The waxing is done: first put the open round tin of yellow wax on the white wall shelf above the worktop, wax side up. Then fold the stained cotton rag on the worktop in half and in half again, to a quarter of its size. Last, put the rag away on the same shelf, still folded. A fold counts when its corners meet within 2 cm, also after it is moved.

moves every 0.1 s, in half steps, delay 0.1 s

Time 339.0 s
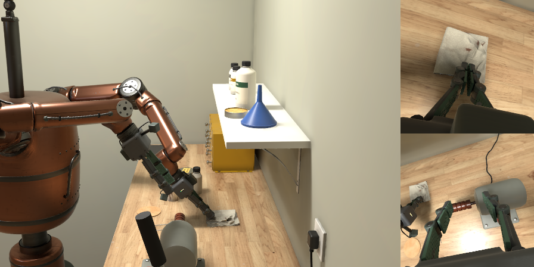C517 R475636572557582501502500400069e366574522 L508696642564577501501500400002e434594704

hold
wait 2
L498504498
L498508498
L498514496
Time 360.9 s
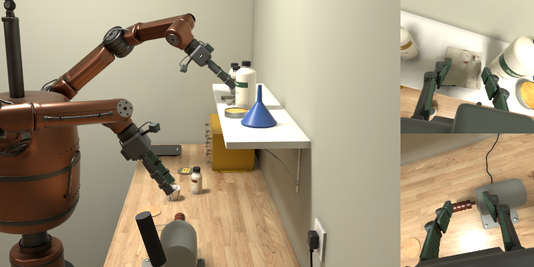C517 R475636572557582501502500400069e366575522 L528580682577564505506501400063e414545738

L482518477505486460500
L482520477505486460476
L482520479505486460500
L482520477505486458483
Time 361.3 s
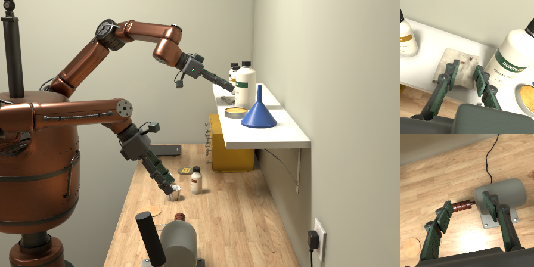C517 R475636572557582501502500400069e366574522 L525584679589544513514502401031e408538732

L482518479505486458500
L482516479505486462500
L487510485502490472500
hold
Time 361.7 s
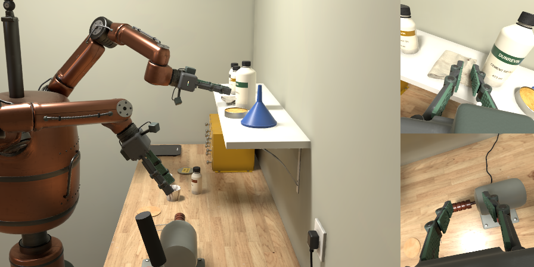C517 R475636572557582501502500400069e366574522 L523586676595525520521501402020e406536723

hold
hold
hold
hold
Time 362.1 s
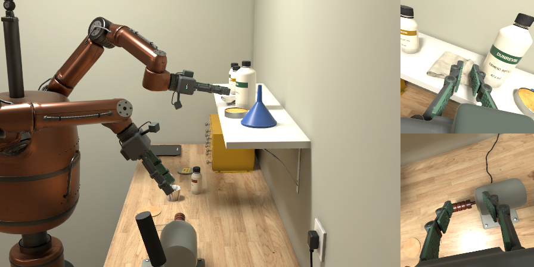C517 R475636572557582501502500400069e366575522 L522586675595521522522500403020e405536719

L501500518495502514497
L503498536488506527494
L504492554483510539500
L502492558481512542497
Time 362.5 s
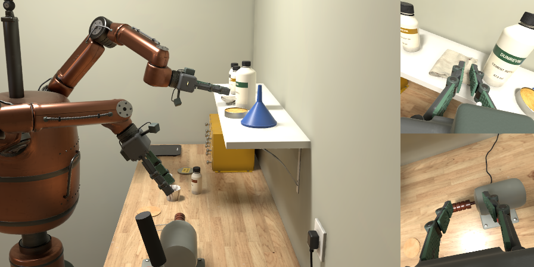C517 R475636572557582501502500400069e366575522 L522586679593532519520498402014e405536727

L502490556479514544500
L502492552479514544500
L504494550479514544500
L504502548481512542500
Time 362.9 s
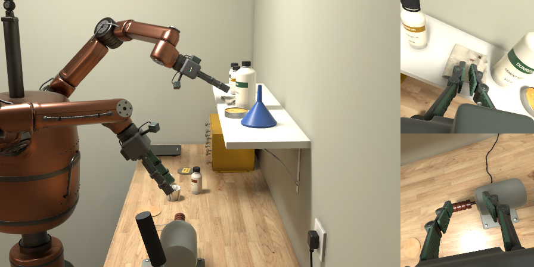C517 R475636572557582501502500400069e366575522 L523585686584553509515492402011e406538741

L503516538486510529500
L502530524493506517503
L499542510e503510516
L498544500500502502507e502504504
